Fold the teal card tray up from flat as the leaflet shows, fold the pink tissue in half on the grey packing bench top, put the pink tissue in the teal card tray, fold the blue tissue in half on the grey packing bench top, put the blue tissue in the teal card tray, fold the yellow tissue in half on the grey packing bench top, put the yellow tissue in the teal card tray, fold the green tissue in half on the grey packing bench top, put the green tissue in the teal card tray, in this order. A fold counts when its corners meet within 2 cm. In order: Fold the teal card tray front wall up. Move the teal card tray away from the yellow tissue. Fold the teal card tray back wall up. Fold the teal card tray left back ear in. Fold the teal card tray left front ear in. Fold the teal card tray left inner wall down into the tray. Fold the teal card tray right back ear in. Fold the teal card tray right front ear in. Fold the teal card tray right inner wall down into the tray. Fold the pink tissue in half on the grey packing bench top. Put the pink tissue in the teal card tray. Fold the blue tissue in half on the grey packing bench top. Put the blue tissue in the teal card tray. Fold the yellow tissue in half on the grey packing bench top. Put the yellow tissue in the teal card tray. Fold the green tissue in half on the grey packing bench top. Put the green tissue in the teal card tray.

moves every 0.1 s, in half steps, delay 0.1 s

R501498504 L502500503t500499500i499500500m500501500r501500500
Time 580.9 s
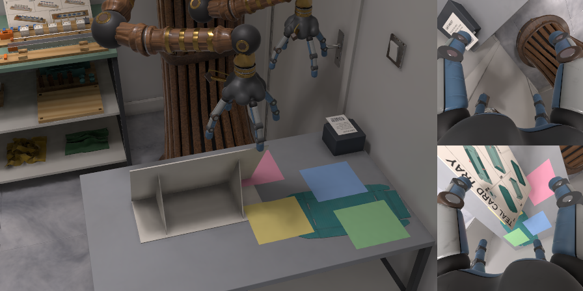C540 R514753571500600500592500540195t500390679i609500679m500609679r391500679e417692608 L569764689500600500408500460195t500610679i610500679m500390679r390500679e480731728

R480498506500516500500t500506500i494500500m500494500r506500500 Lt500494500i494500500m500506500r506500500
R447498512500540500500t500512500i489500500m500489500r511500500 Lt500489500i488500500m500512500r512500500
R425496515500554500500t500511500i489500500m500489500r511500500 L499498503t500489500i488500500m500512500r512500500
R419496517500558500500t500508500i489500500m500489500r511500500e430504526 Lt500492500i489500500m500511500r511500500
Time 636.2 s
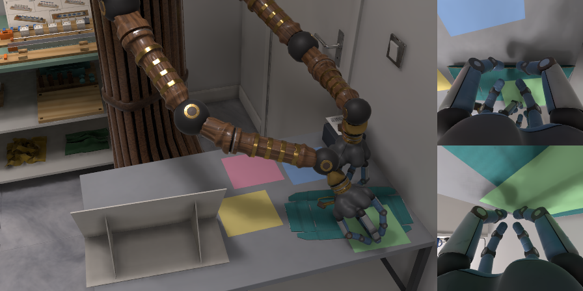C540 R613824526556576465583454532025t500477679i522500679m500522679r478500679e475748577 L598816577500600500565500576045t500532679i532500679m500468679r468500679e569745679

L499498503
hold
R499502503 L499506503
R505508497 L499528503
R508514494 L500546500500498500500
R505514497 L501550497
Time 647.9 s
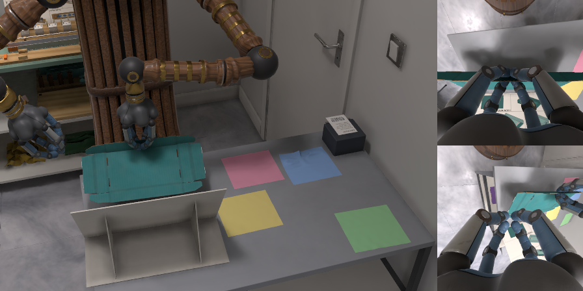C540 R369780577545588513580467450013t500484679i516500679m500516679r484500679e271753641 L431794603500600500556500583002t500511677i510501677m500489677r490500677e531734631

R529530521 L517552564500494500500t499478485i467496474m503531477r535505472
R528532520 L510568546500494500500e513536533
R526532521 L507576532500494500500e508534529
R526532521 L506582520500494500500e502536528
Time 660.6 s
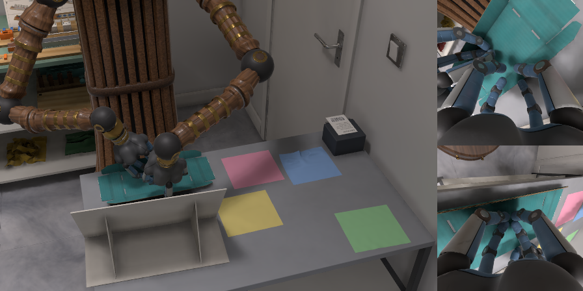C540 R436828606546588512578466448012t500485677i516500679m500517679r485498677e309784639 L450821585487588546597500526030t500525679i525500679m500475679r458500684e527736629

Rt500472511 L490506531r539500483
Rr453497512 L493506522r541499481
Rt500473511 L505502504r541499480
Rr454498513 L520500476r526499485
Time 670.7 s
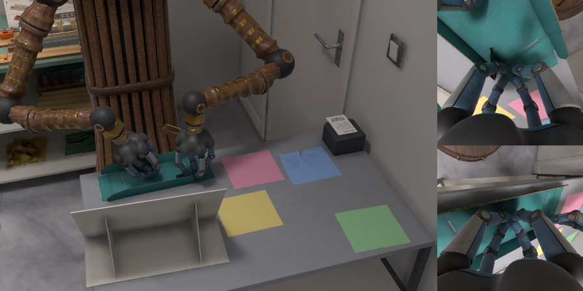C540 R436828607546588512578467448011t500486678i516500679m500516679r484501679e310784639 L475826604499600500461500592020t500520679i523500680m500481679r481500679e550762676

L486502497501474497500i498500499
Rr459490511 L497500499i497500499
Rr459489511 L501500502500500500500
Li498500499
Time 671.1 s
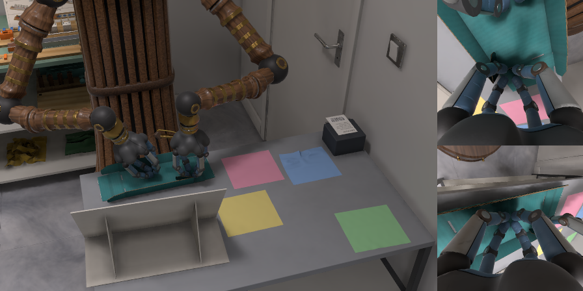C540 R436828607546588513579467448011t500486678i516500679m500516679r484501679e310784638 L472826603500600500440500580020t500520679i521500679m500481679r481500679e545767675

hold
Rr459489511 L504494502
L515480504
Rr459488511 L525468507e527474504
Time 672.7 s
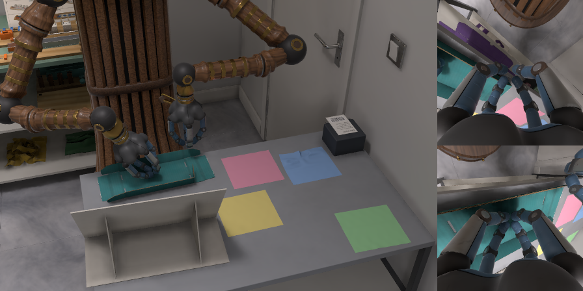C540 R436828607546588513579467448011t500485678i516500679m500516679r484501679e310784638 L467823641501600499481501598020t500520679i520500679m500481679r481500679e561752684

L523512484503550501500
L532502473502570499500m500498501
Rr457486511 L532502461500578500500m499495502
L523504455501582502500
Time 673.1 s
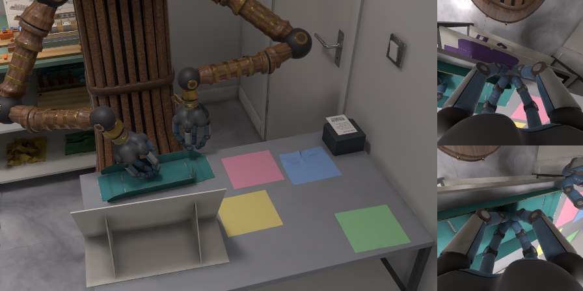C540 R436828607546588512579467448012t500485678i516500679m500516679r484501679e310784639 L472826638500600499523501597017t500520679i520500679m501484677r481500679e565744681

L514504454503582501500m498494503
L504504453502582499500m498493503
Rt500482507 L493502454502582499500m498493503e486434423
L483502458502580499500m497493503e478440423
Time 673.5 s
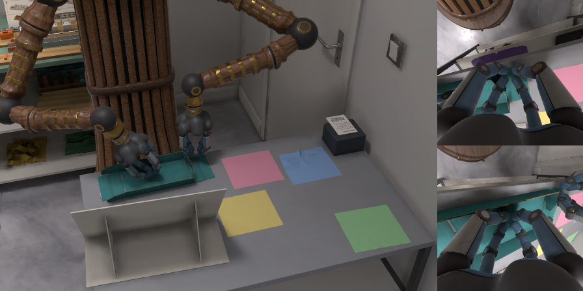C540 R436828607545588513579467448012t500485678i516500679m500516679r484500679e310784638 L474826629500600499576501566019t500520679i520500679m501482678r481500679e567728668

L476502465500576500500e469450427
L472500473500574500500
L471498479500570500500m501500500
L474498486500554500500m501503499
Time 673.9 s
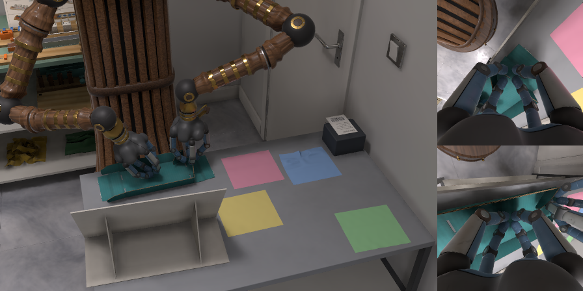C540 R436828607546588512578467448012t500484678i516500679m500516679r484500679e310784638 L470826622500600500598500520024t500520679i520500679m498476680r481500679e561717652

Rt500483508 L487498495500526500500m501504499
Lm501503499
L500500500
hold
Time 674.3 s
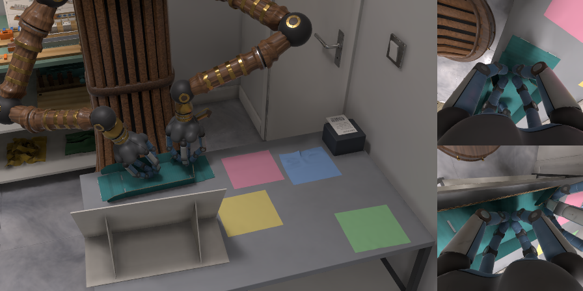C540 R436828607546588512578466448012t500485678i516500679m500516679r484500679e310784639 L466826620500600500600500495021t500520679i520500679m499480679r481500679e557713646

Rt500483507 L500500500500500500500
L504494502
Rt500484507 L513480505
L519476506
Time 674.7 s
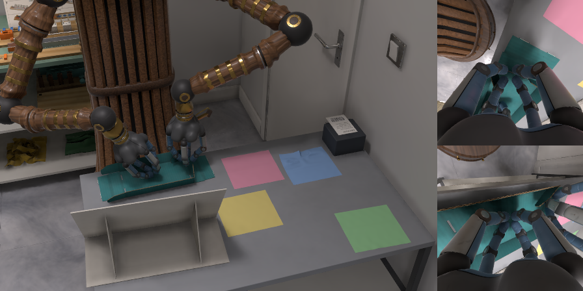C540 R436828607546588512578466448012t500485678i516500679m500516679r484500679e310784639 L467825621500600500600500495020t500520679i520500679m500480679r481500679e558713647

hold
hold
Rr456487511 L499500498
hold
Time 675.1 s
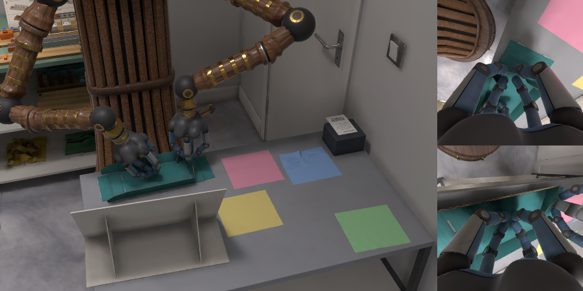C540 R436828607546588512578466448012t500485678i516500679m500516679r484500679e310784639 L469822621500600500600500495020t500520679i520500679m500480679r481500679e560710649

hold
L513480505
L525464507
L519474506
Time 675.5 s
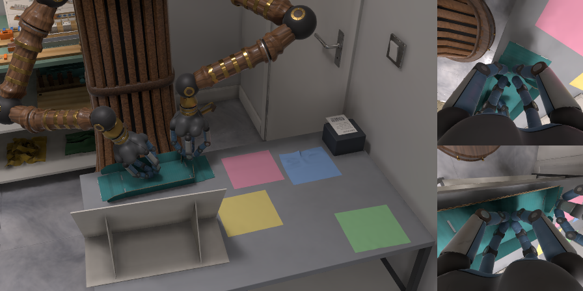C540 R436828607546588512578466448012t500485678i516500679m500516679r484500679e310784639 L471819622500600500600500495020t500520679i520500679m500480679r481500679e561708650

hold
Rt500485508 L500500500
hold
hold
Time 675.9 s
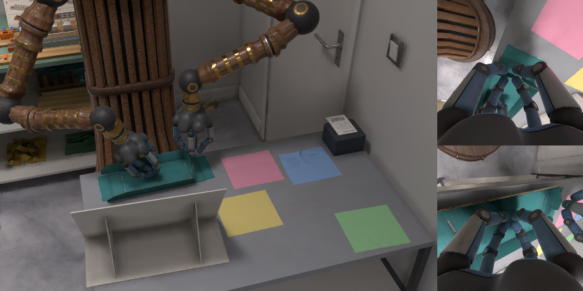C540 R436828607546588512578466448011t500485678i516500679m500516679r484500679e310784639 L473817623500600500600500495020t500520679i520500679m500480679r481500679e563705652

Rt500484507
L502500499501500502500t500502500i502500500m500498500r498500500e500494500
L517500493499492516500t500505500i505500500m500495500r495500500e529478538
Rr456486510 L537498487497480531500r495500500e560484595
L551496487496474539500e575502638
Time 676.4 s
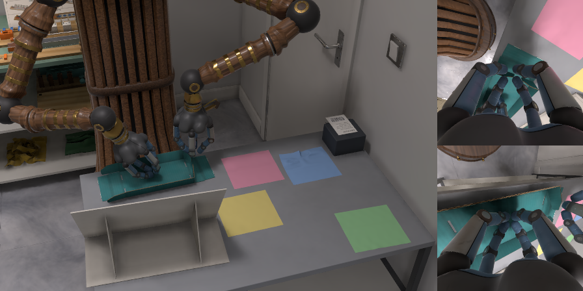C540 R436828607546588513579466448011t500486678i516500679m500516679r484501679e310784639 L474817622496600500600504497024t500522679i521500679m500478679r479500679e565703655

Rt500483507 L551508487493470546500e567530658
Rr457485511 L547534487493466553500e548562661
Rt500483507 L541550489492466552500e528578651
L528542491494478533500
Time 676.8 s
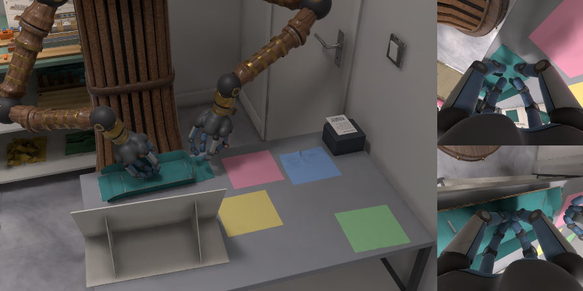C540 R436828607546588512579466448011t500485678i516500679m500516679r483500678e309784639 L483820619464593492591537518030t500525679i525500679m500475679r475500679e579709686

Rr458486511 L508530494
Rr458486511 L498522497
Rr459486511 L494516499
L492508498
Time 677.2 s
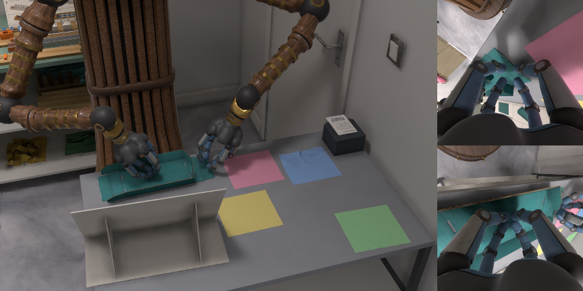C540 R436828607546588512579467448012t500485678i516500679m500516679r483500678e310784639 L486827617452586486583550525030t500525679i525500679m500475679r475500679e579718697

L485506496
Rr460486511 L482504495t500504503
L482502495t500505503
L485504496t500505503
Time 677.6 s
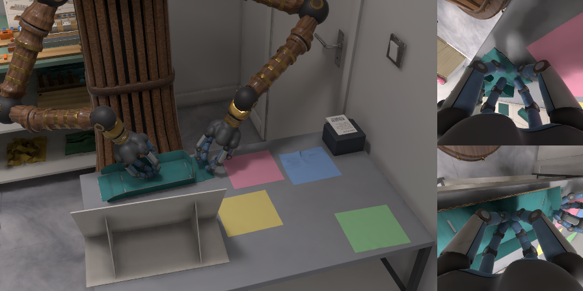C540 R436828607546588512579467448012t500485678i516500679m500516679r483500678e310784638 L485828617452587486583550525027t500521677i525500679m500475679r475500679e579719696

Rr461486511 Lt500505503
hold
Lt500505503
Rr462486511 L488506496
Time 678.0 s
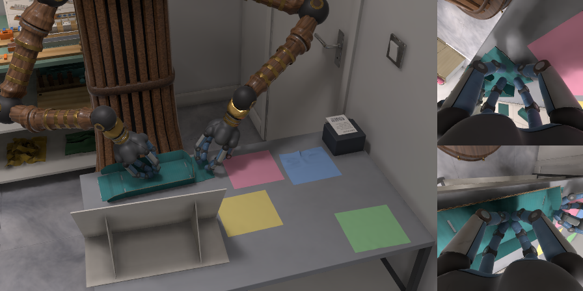C540 R436828607546588512579467448012t500485678i516500679m500516679r483500678e310784638 L484827617453587486583549526029t500523678i525500679m500475679r475500679e579719695

L486502497t500505503
L485496496
Rt500484507r463486511 L486494497
L488490496
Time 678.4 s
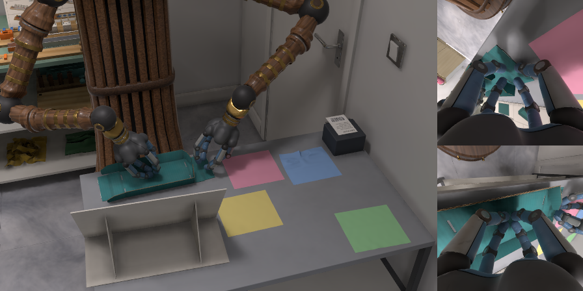C540 R436828607546588512578467448012t500485678i516500679m500516679r483500679e310784638 L484826616453587486583549526033t500527680i525500679m500475679r475500679e579719695

L488488496t500499500
L485486496t500496498
L485486496t500493497
R498536497t500485506 L482486495t500490496
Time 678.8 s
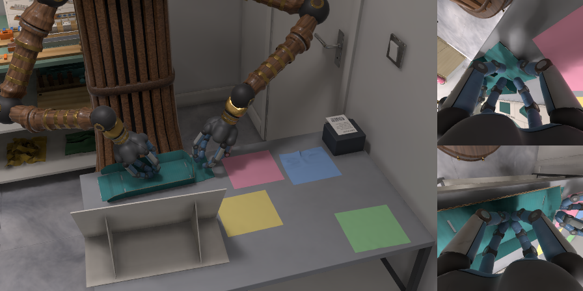C540 R436828607546588512578467448012t500485678i516500679m500516679r483500679e310784639 L482824616453587486583549526039t500533683i525500679m500475679r475500679e579718694

L479486495t500487495
Rr464487511 L479488495t500485494
L497492499498500504500t500483493
L516500506t500482493e507492524
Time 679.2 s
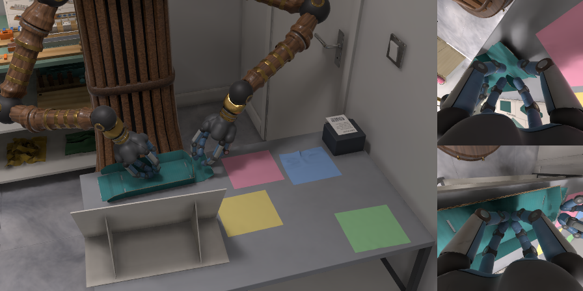C540 R436828607546588512578467448013t500484678i516500679m500516679r483499679e310784638 L481821616454588486584548526039t500534682i525500679m500475679r475500679e579716693

Rt500486507r464488511 L526520509t500487494
Rt500486507 L523534509t500496498
Rt500486507 L512534504t500506503
Rt500486507r464488511 L501526502t500508504
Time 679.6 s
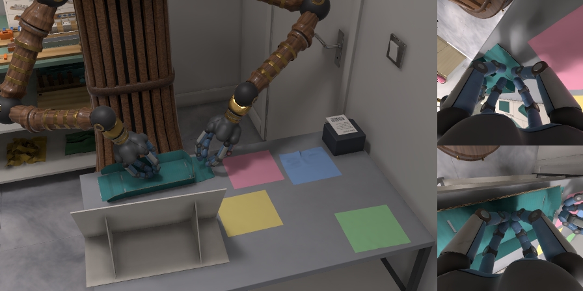C540 R436828607546588512578466448012t500485678i516500679m500516679r484500679e309784639 L486825617452587485583550525021t500516675i525500679m500475679r475500679e580717697

L489514498t500507503
L484504494
L481500494t500505502
L481500494
